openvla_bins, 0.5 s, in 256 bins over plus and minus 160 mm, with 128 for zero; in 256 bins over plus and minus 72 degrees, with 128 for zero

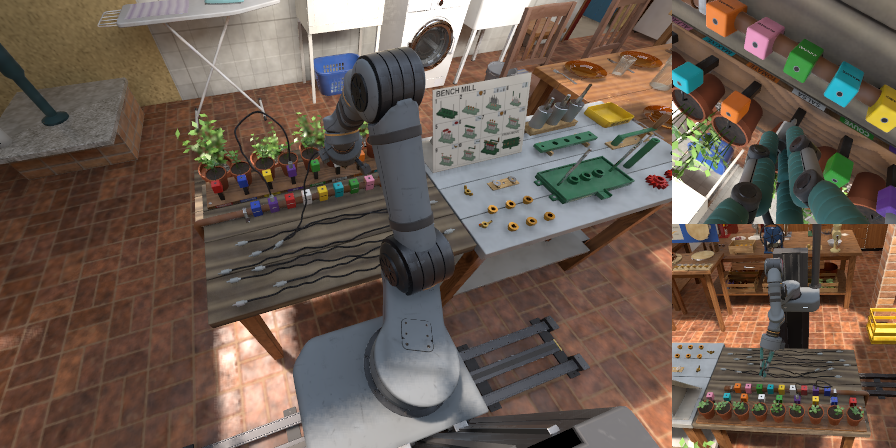R 31 -210 937, 6 3 100, -7 100 -2, 10. Base. Head -17 54. Camera 790, 0 -59 -81

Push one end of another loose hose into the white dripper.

111 85 164 128 128 128 0 128 128 128 128 128
